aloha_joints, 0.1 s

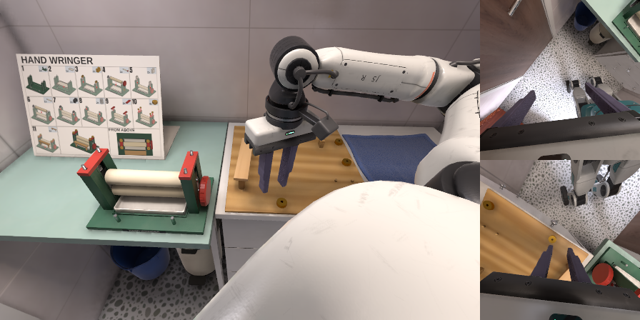R joints 95 91 -85 135 -82 97 -111, 292 -354 971, 1 1 -100, 42 91 1, 37. L joints -12 129 43 110 135 -97 42, 335 286 1177, 0 0 -100, 0 -100 0, 128. Torso joints 359. Base. Head -48 42. Camera 126 -62 1335, 50 -55 -67, -74 -67 0
[-0.207, 2.248, 0.743, 1.920, 2.358, -1.701, 0.737, 1.00, 1.663, 1.583, -1.476, 2.358, -1.437, 1.694, -1.929, 0.29, 0.359, 0.000, 0.000, 0.000, -0.831, 0.734]

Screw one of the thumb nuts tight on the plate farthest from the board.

[-0.207, 2.250, 0.743, 1.920, 2.357, -1.700, 0.737, 1.00, 1.596, 1.688, -1.524, 2.401, -1.518, 1.621, -2.060, 0.29, 0.359, 0.000, 0.000, 0.000, -0.830, 0.734]
